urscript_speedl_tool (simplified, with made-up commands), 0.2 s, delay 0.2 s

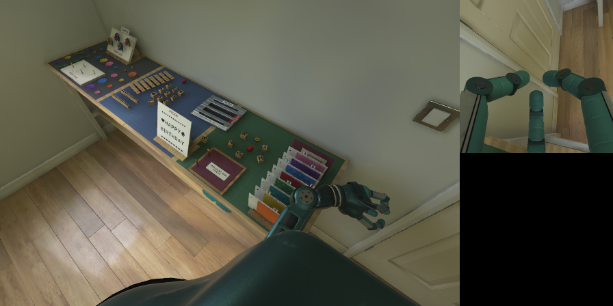R 434 598 242, 84 50 -19, -54 78 -33, 20, tips 0 -18 153, 16 9 152, -16 9 153. Base. Head -52 52. Camera 801, 0 78 62, 100 0 0

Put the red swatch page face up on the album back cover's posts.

speedl(in_tool([0.000, 0.000, 0.000, 0.00, 0.00, 0.00]), a=5)
rq_move(220)
set_thumb([0.000, 0.000, 0.000])
set_index([0.000, 0.000, 0.000])
set_middle([0.000, 0.000, 0.000])
set_base([0.173, -0.002, -0.10])
set_head([0.00, 0.00])
